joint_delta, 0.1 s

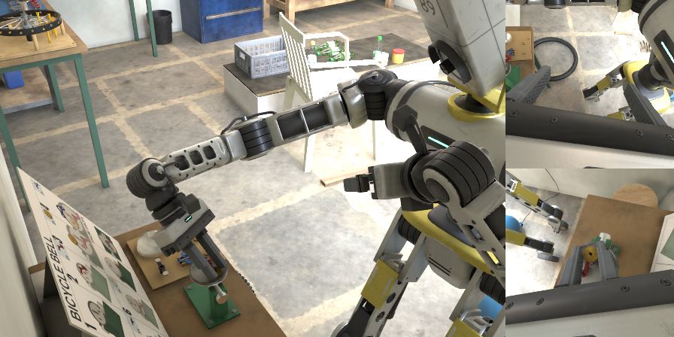R joints 70 28 -51 54 -80 103 -88, 531 -154 954, -26 61 -75, 91 41 1, 22. L joints 75 33 -39 110 -55 90 -30, 316 34 1168, -34 -73 -60, -91 42 0, 110. Torso joints 391. Camera 851 434 1621, -48 -68 -56, -81 58 -1

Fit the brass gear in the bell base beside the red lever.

R499500500499499499499497
